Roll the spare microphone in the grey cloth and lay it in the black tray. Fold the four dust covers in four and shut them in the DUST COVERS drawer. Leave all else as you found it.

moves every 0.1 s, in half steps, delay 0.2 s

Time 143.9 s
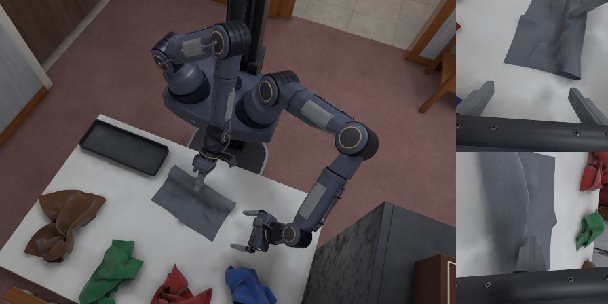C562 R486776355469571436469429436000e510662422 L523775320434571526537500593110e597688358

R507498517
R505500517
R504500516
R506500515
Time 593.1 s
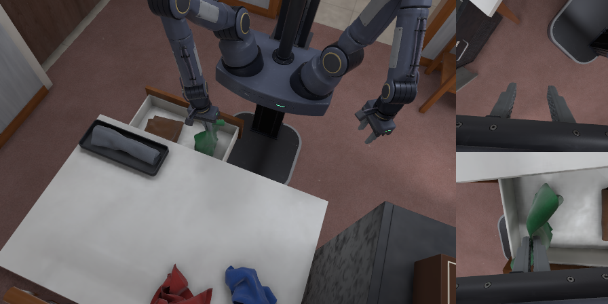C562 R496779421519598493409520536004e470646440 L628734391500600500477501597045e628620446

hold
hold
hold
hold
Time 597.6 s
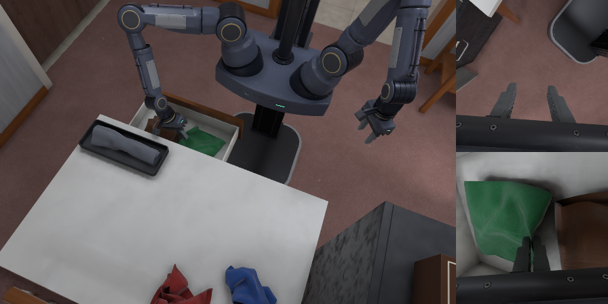C562 R468817433546587483419549532004e429702486 L628734391500600500477501597045e628620446

hold
R501500502
R503498501
R510488498501500504500
R517474495504500509500
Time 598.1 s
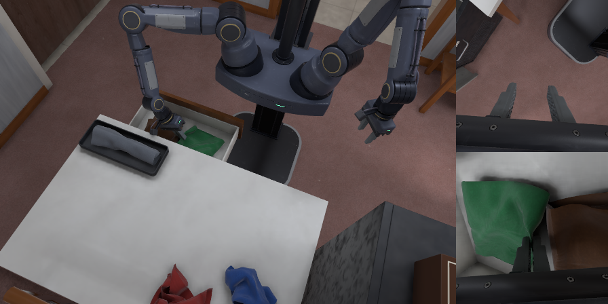C562 R467818433546587482419550532004e429703487 L628734391500600500477501597045e628620446

R523468493503500514500
R522466491503502514500
R523468493504502511500
R522466491504500511500
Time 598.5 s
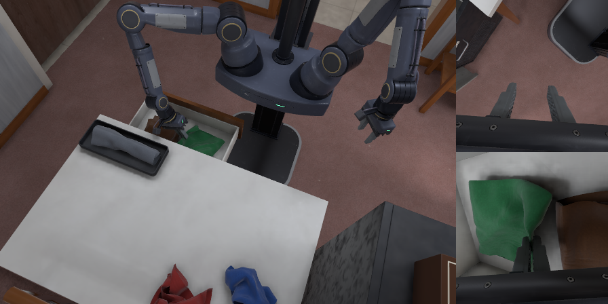C562 R470813432540590484416543533004e430692477 L628734391500600499477501597045e628620446

R525466492504500509500
R523466493503500507500
R523466493503500507500
R522464491503498507500
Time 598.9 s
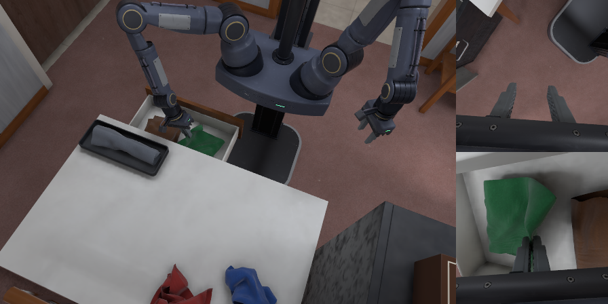C562 R475807430533593486414536535004e435680463 L628734390500600500477501597045e628620446

R523464493503498507500
R523462493503500507500
R523460493503500507500
R525462492503500507500
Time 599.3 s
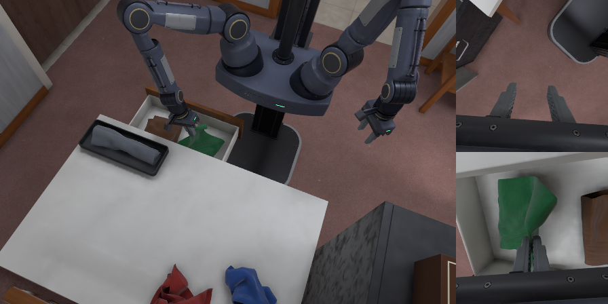C562 R479800428529595488411531535004e443669452 L628734391500600500477501597045e628620446

R525460492503500507500
R526458490503500507500
R527458492502500506500
R529458491504500505500
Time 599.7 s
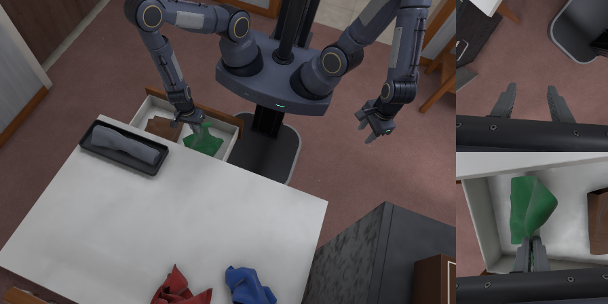C562 R484792426523597490410525536004e454658444 L628734391500600500477501597045e628620446

R531454490505500507500
R532452488503500507500
R534448489503500507500
R532450489502500506500e546454512
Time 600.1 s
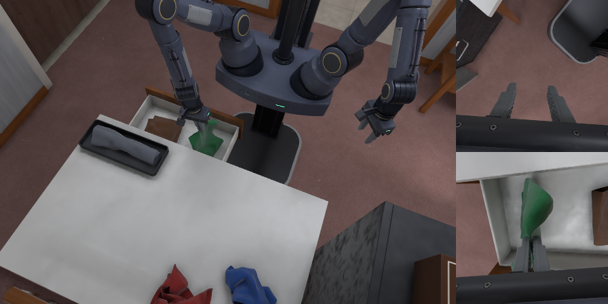C562 R490783424519598493409520536004e465648441 L628734391500600500477501597045e628620446

R532448489502500506500e542456520
R531448490502500506500e539458523
R532444488502500506500e533460530
R531440486e524462540
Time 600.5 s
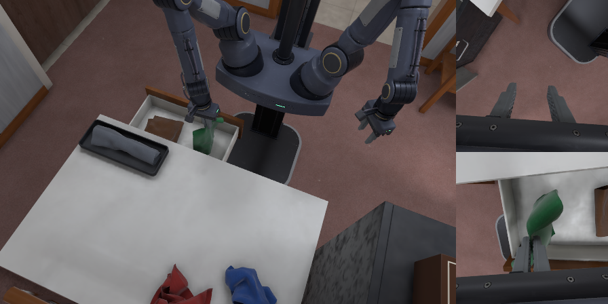C562 R496772421514599494408515537004e475639445 L628734391500600500477500597045e628620446

R528438485501498504500e516466547
R528434483
R526430479501500502500
R526432479501500502500
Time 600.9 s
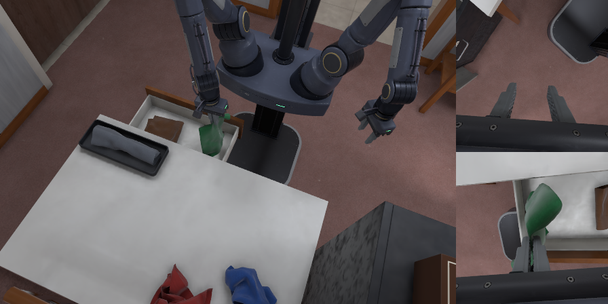C562 R502760418511599496408512537004e479631454 L628734391500600500477500597045e628620446

R527438476501500502500
R527444475501500502500
R528454472501500504500
R530464471
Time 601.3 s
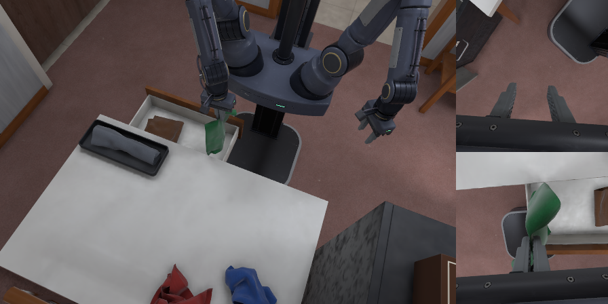C562 R508747413510599496408511537004e482627461 L628734391500600500477501597045e628620446

R531476469
R533482463
R533488459
R535488452
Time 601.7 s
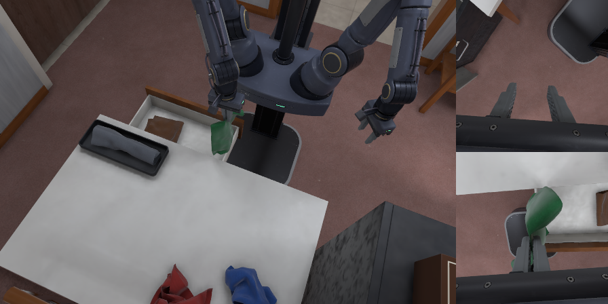C562 R514740407508600497408509537004e485627458 L629734390500600500477501597045e628620446

R536488449
R537488447
R536490443
R534492444
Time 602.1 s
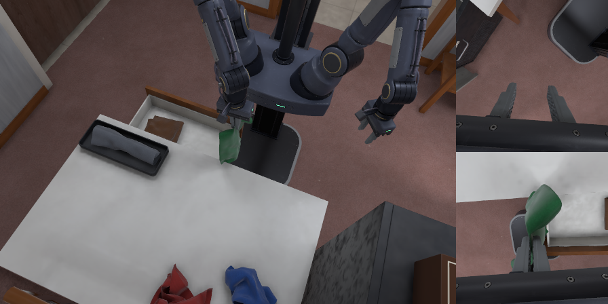C562 R521738396508600497407509537004e489629450 L628734390500600500477501597045e628620446

R523494465
hold
hold
hold
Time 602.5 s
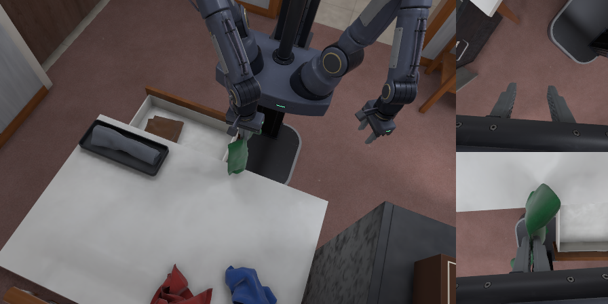C562 R527737387508600497407509537004e492631444 L629734390500600500477500597045e628620446

R498500501
hold
hold
hold
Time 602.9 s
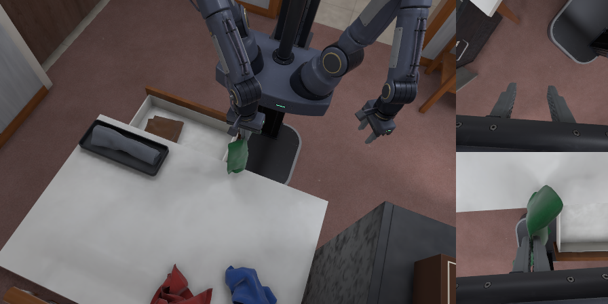C562 R527737387508600497407509537004e492631444 L629734390500600500477500597045e628620446

hold
hold
R513496478
R527494453
